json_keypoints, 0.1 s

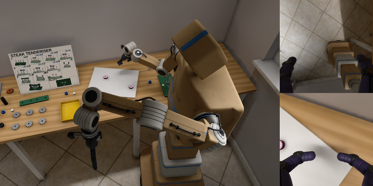R 344 -619 102, 18 -37 -91, -89 -45 0, 41, tips 0 -29 130, 0 28 130. L 483 256 438, 0 0 -100, 0 -100 0, 126, tips 0 75 146, 0 -74 147. Base. Camera 347 701 1336, -6 -63 -77, -100 8 1
{"right": {"points": [322.3, -574.6, 211.4, 371.3, -605.1, 101.9, 317.0, -632.4, 102.0], "thumb": [0.0, -29.0, 129.6], "index": [0.0, 28.4, 130.2]}, "left": {"points": [483.0, 255.8, 557.9, 482.7, 183.0, 437.8, 482.8, 329.1, 438.0], "thumb": [0.0, 74.5, 146.0], "index": [0.0, -74.1, 146.5]}, "base": [0.0, 0.0, 0.000]}

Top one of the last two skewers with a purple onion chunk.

{"right": {"points": [365.7, -558.6, 208.1, 420.9, -583.4, 100.1, 371.2, -618.4, 99.9], "thumb": [0.0, -29.1, 129.6], "index": [0.0, 28.5, 130.1]}, "left": {"points": [483.3, 256.2, 557.8, 482.8, 183.1, 437.7, 482.9, 329.2, 437.8]}}
